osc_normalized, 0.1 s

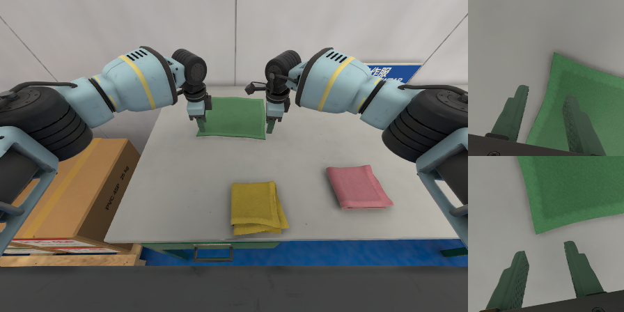R 653 -131 871, 8 -2 -100, 99 -12 9, 40. L 659 116 873, 9 -1 -100, 100 3 9, 38. Base. Head 0 52. Camera 202 0 1266, 61 0 -79, 0 -100 0

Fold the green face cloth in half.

[0.019, 0.035, -0.004, -0.001, 0.007, -0.010, 0.27, 0.030, 0.026, -0.008, 0.000, 0.010, -0.028, 0.30, 0.000, 0.000, 0.000, 0.000, 0.000]
